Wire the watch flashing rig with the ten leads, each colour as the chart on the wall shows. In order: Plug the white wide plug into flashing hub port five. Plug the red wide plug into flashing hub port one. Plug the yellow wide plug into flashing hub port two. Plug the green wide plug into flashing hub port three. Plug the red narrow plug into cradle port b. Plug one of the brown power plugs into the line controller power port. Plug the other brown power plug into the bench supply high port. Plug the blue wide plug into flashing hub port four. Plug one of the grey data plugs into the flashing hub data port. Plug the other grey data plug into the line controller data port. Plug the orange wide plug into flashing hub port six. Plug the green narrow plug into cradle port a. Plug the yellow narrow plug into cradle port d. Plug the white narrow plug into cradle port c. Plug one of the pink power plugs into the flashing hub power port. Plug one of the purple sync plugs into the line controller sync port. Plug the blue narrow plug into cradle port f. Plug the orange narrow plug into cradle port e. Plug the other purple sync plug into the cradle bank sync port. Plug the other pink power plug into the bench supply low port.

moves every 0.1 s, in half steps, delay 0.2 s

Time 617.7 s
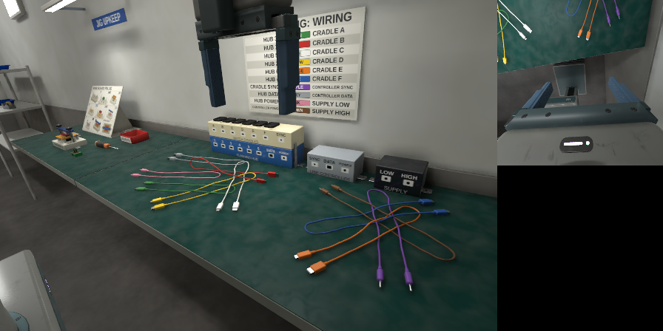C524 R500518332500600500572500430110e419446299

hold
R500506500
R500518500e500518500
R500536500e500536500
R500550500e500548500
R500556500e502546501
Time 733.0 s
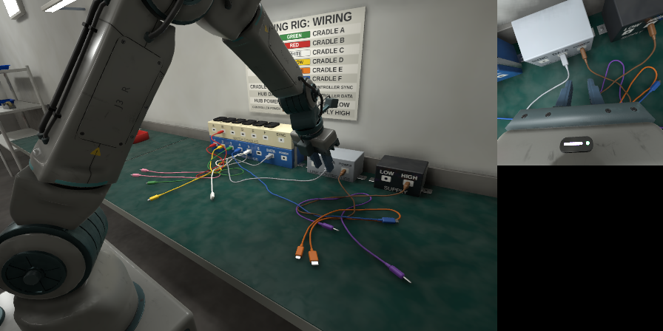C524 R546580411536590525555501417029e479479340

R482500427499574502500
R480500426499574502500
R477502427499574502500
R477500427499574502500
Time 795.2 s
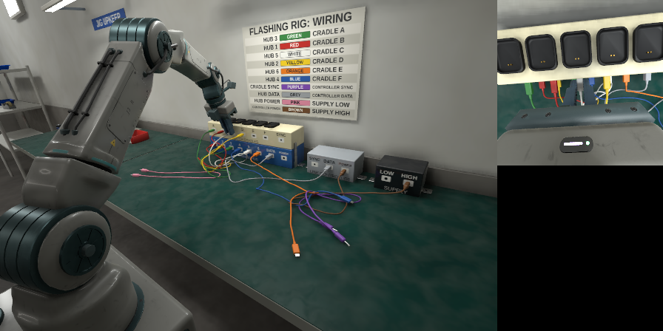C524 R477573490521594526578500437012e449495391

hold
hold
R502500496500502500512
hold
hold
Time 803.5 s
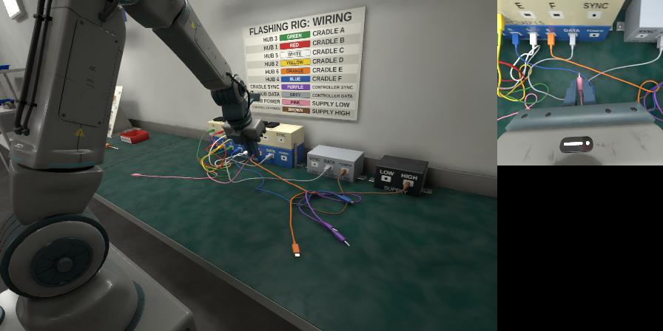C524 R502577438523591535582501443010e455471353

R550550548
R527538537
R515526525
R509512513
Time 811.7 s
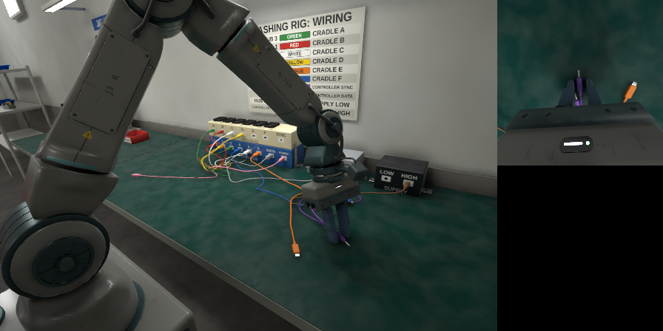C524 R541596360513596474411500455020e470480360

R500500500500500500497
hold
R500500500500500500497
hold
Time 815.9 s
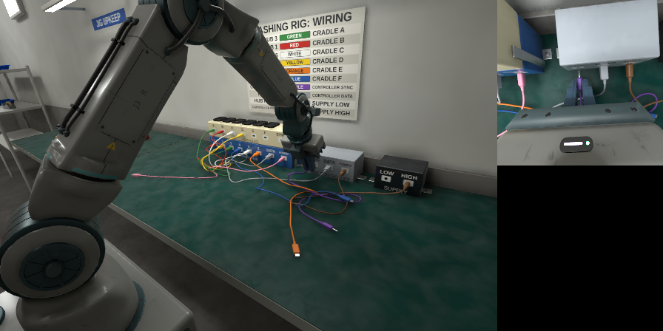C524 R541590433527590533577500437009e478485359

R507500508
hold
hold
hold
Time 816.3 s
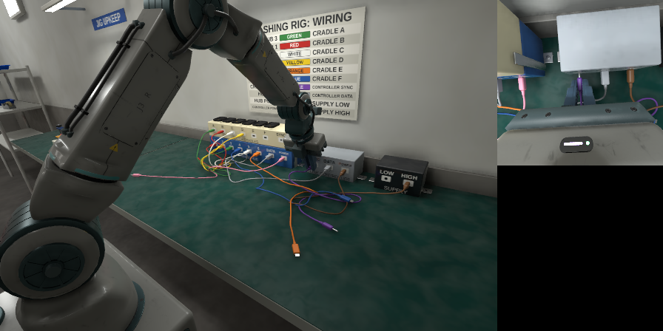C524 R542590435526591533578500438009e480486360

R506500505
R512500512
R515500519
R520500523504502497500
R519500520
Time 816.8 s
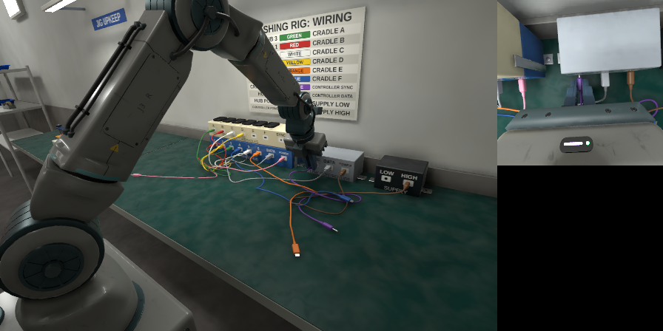C524 R543590435526591533578500438009e480487360

R515500516
R509500509504500497500
R504500502
R503500499502500496500
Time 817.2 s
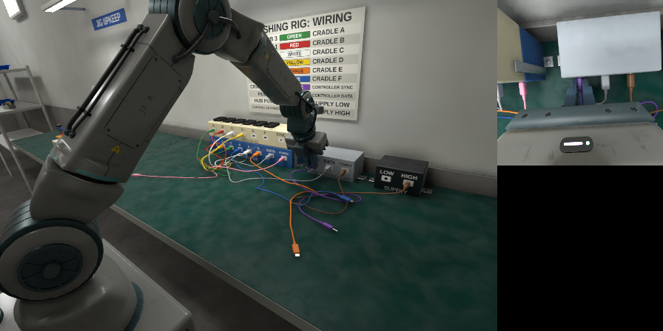C524 R543590436525591532578500437009e481488361

hold
R502500501
hold
hold
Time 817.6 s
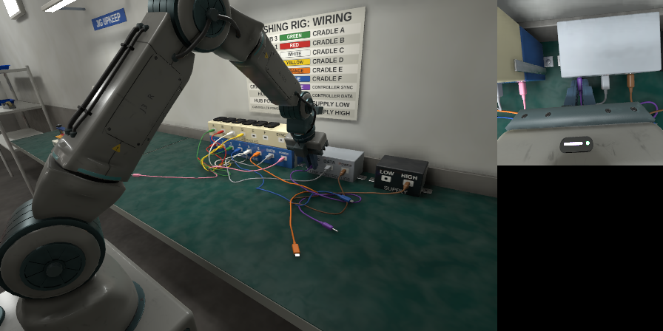C524 R543590436526591532578500437009e480487361

R502500501500500500512
hold
hold
hold
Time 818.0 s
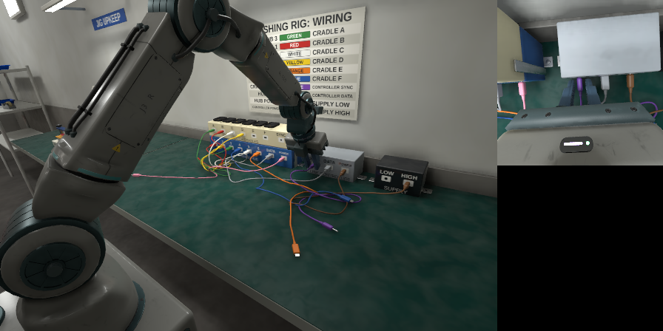C524 R544590436526591532578500437021e480487361

R496486494
R490464484
R489446472500508500500e475466468
R494446462500520500500e466464473
R505456453499536502505e459468489
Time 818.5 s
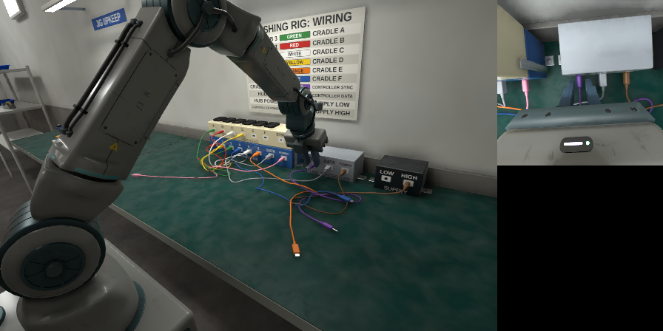C524 R543585434527591533578500437021e479485359

R511468450498552504500
R516480448498564504500
R522488446498570504500
R524492445498572504500
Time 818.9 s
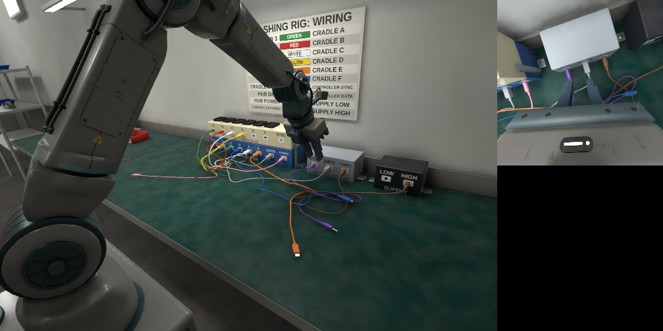C524 R543577425533591524557500418026e471479356

R524496445498572504500
R524500445498570504500
R526504446498570504500
R526508446500570504500
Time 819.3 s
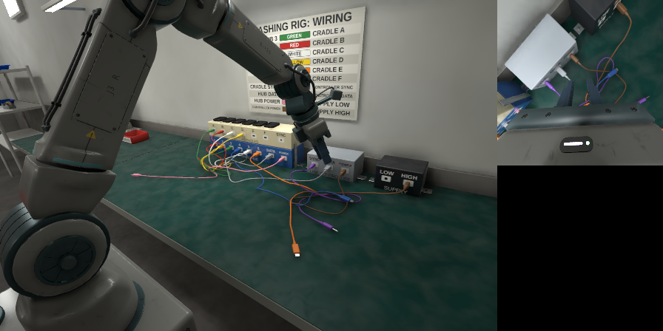C524 R548575414538592505511500401026e465478362

R525510448500572504500
R522514449500570504500
R521518452500568504500
R518526458501560503500
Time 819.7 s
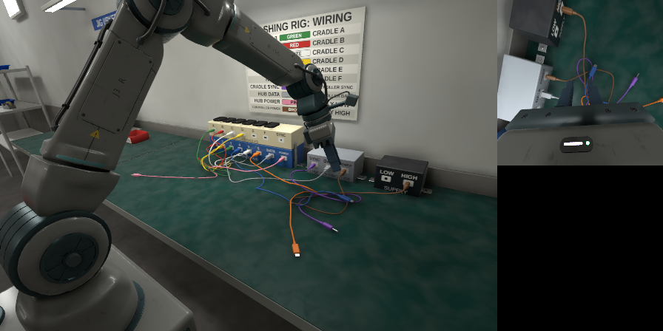C524 R553577403533593486463500407026e466482368

R515534465502546501500
R509538476502530501500
R503538488
R502530496
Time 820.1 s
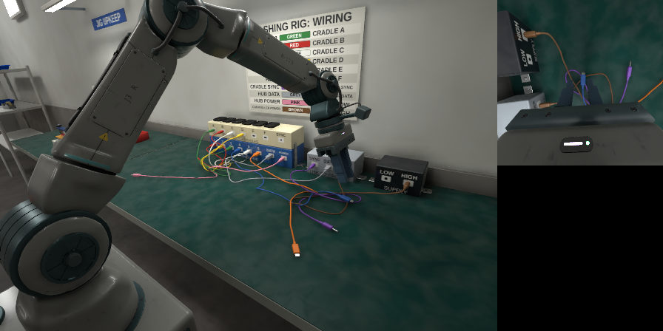C524 R556582395525594476431500428026e470488373

R500518500
hold
R500502500
hold
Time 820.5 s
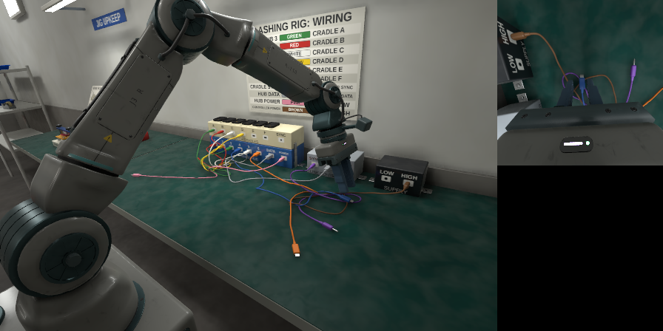C524 R556588394524594476428500430026e472490374

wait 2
R498504499501502503497
R498510499505504504500
R496514498506506505500
R496512500506506505500
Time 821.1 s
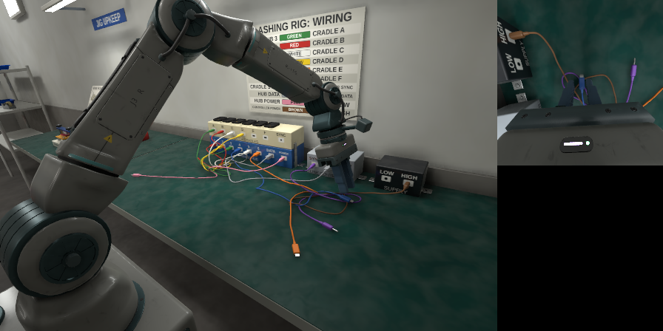C524 R556588394523594476428500431023e472491374

R496512500506506505500
R498512499506504505500
R498512499505504504500
R498512499
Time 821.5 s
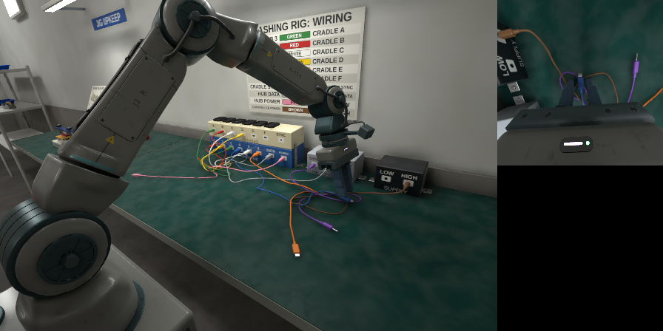C524 R556591394518596480425500434023e474491373

R500512500
R500512500
R500508500
R500506500
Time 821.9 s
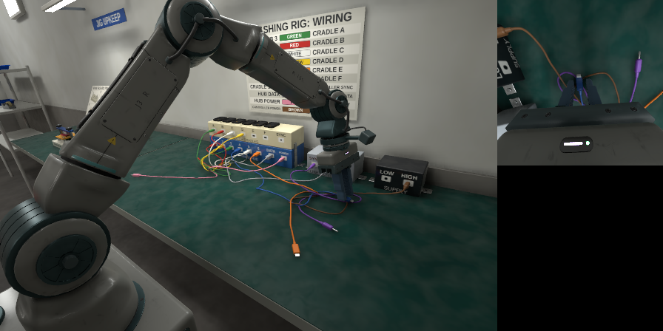C524 R555593394517597481424500435023e476492373

hold
R500502500
R500500500500500500497
hold
hold
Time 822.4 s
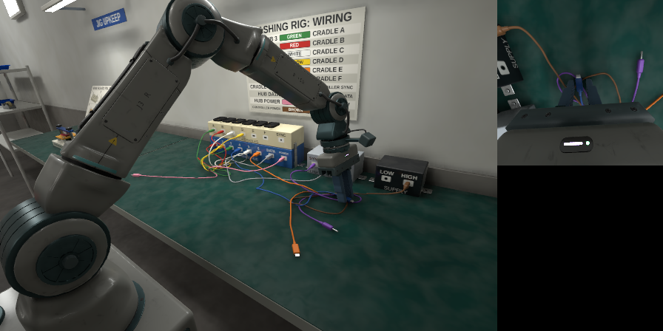C524 R555594394517597481424500435023e476493374

R500500500500500500497
hold
R500500500500500500497
hold
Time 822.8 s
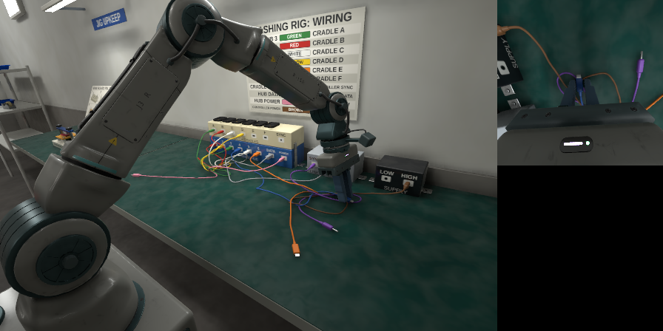C524 R555594394517597481424500435017e476493374

R500500500500500500497
hold
R498500499500500500497
hold
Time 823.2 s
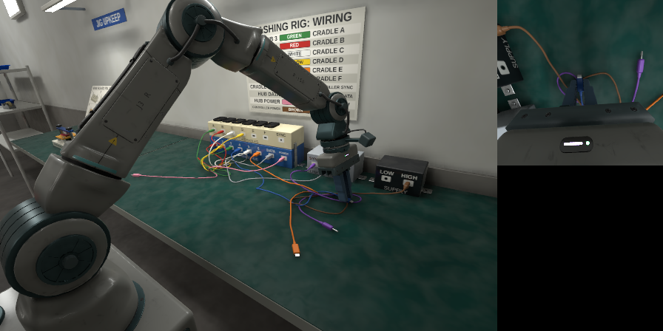C524 R555594394517597481424500435013e476493374

hold
hold
hold
R500472500500500500494
R500444500500498500494
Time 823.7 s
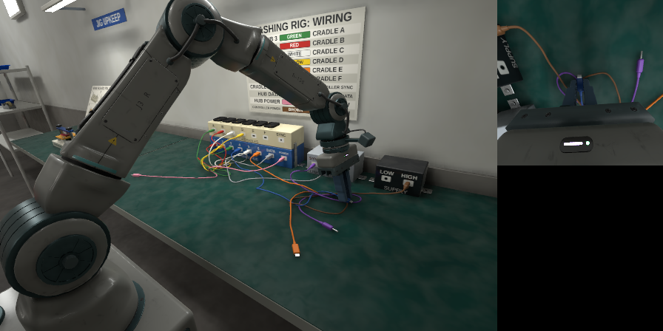C524 R555594394517597481424500435012e476493374

R502414501500488500494
R496408505498476499500
R477416520498460499500
R453434542500448500500
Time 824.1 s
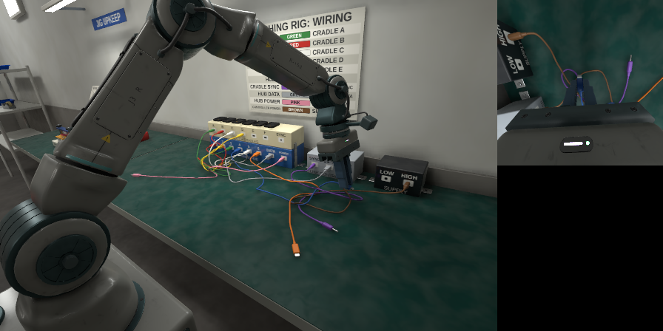C524 R555583394518597482428500431012e474489371

R435456557500440500500
R426474566500436500500
R420486570498436499500
R417492571500436500500
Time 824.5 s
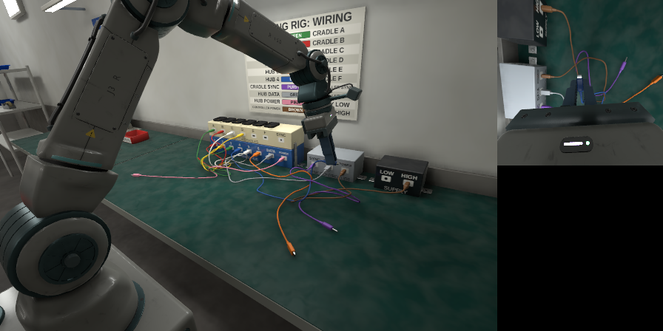C524 R546571403524597489458500409012e465480365

R418494569500436500500
R418494569500436500500
R417494571500436500500
R415494570500436500500
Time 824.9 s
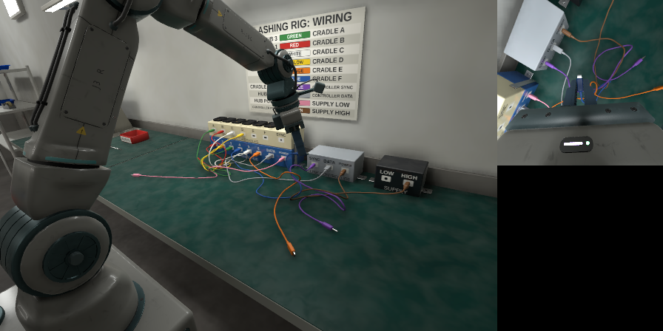C524 R530569417527596500502500400012e457475362

R416496568500436500500
R419494572503438499500
R422498574503438499500
R431500578502440501500
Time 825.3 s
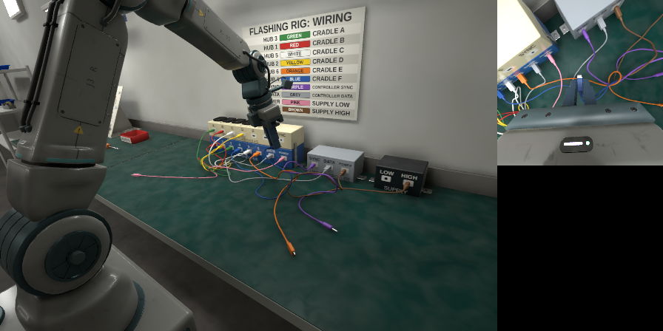C524 R513568432524596511545499411012e453473360

R450510585500452500500e521522530
R475518590500466500500
R501522585502482501500
R516520572502492501500
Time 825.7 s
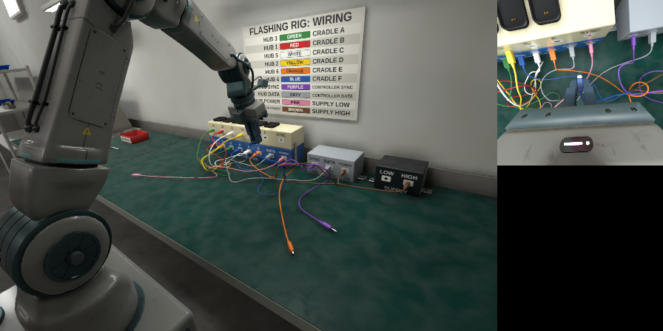C524 R501569448519596520574499433012e453474363

R522514551
R518508531
R513500515
R507498508
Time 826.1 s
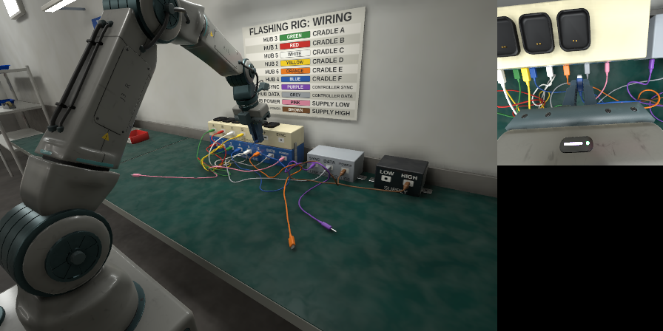C524 R504572461517596521578500438012e459482373

hold
hold
hold
hold
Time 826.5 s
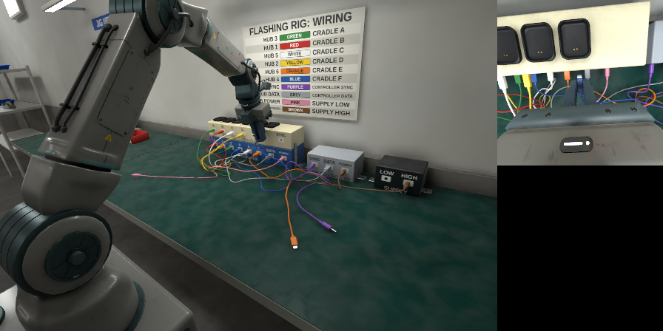C524 R505572463517596522578500438012e460484375

hold
R503500504
R505500507
R507500512
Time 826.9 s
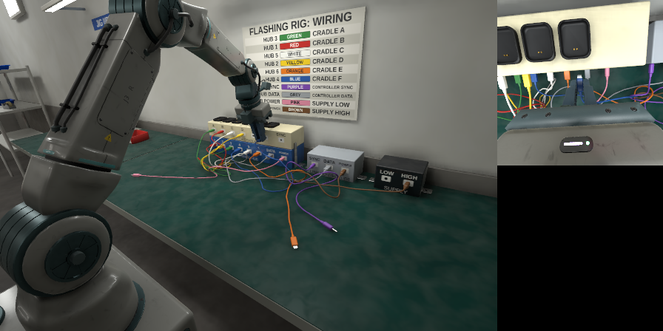C524 R505572463517596522578500438012e460484375

R509500513
R510500511
R510502511
R509502509
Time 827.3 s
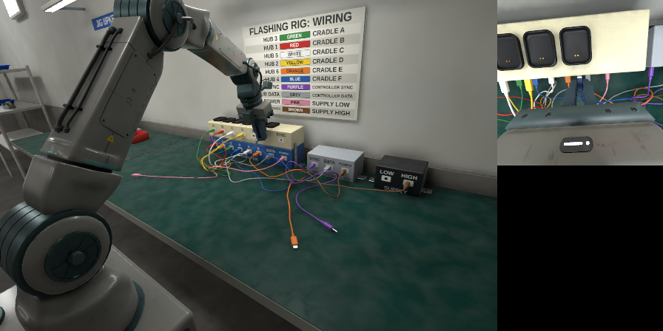C524 R506572465517596521578500438012e461486376

hold
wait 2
R509502509504500497500
R510502511
R513502515
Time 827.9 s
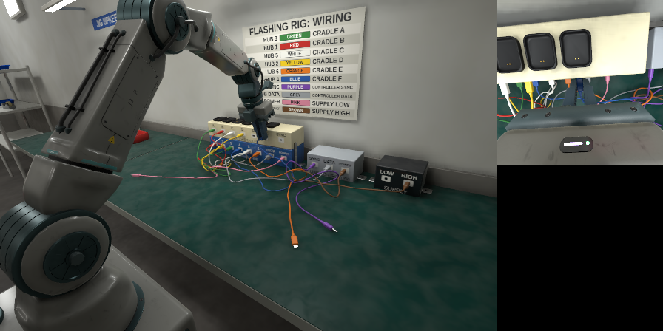C524 R507572465517596521578500438012e462487377

R515502519
R513502515504500497500
R511502514
R505502507
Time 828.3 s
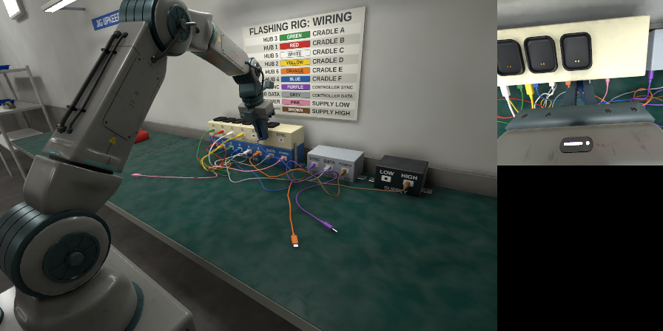C524 R507572466516597520578500438012e462488378

R500502500504500497500
R499502497
R501500498500500500500
R501500498
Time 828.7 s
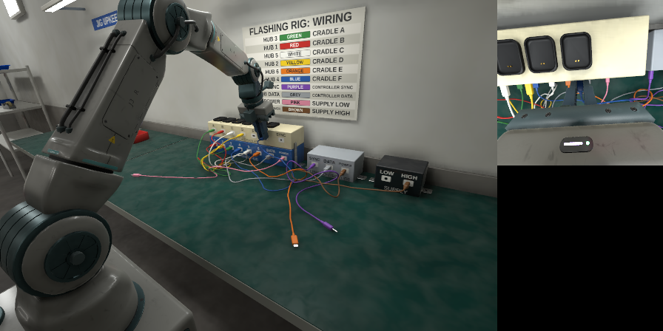C524 R507572466518596522578500438012e462487377

hold
hold
R501502498500500500514
hold
hold
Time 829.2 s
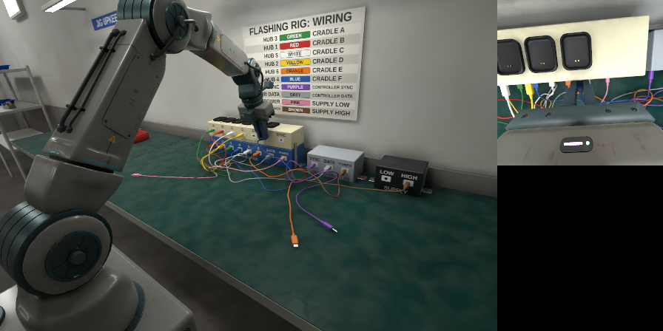C524 R507572466518596522578500438012e462487377

hold
R497484496
R493460488
R492442465500506500500
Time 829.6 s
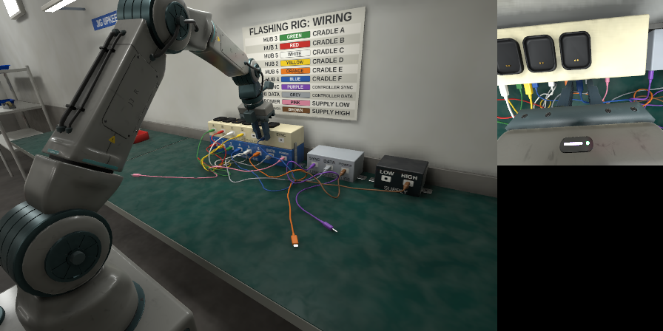C524 R507572466517596522578500438026e462487377

R495442436500516500500
R503462415500534500500
R508484409500552500500
R513504409500564500500
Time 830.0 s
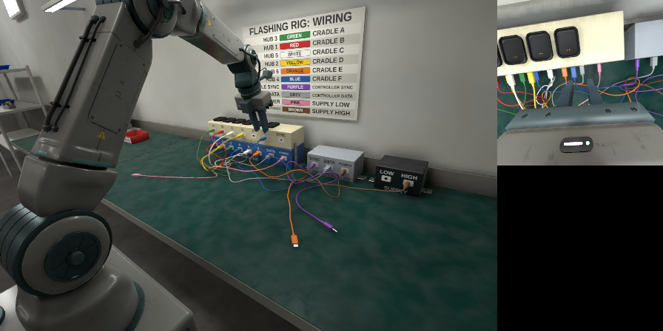C524 R506562457519596521573500432026e458480371

R516514410500570500500
R516518410501570498500
R515520409499570497500
R515520409498572499500
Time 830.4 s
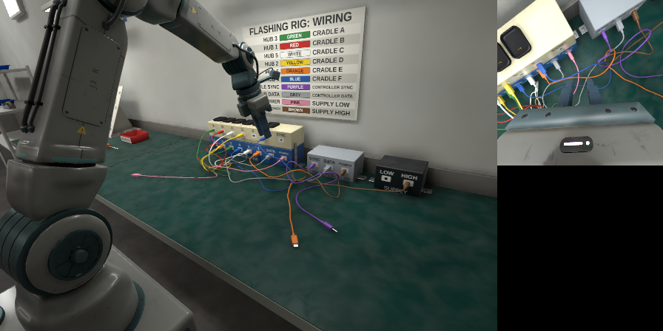C524 R509563439527596511537501407026e451473362

R515520409498572499500
R515520409498572499500
R513520409498572499500
R513520409498572499500
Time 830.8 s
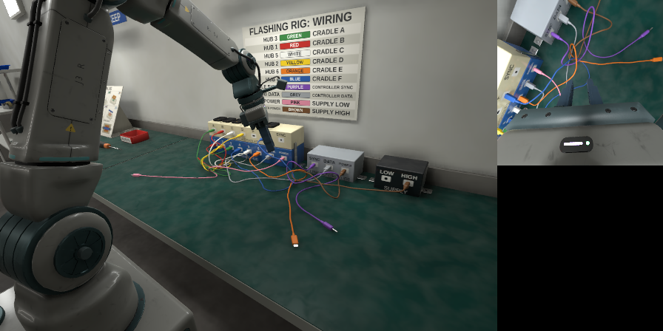C524 R512567420530595497488500401026e447471359

R510520409498570499500
R510520409499570497500
R510520409498572499500
R510520409498572499500
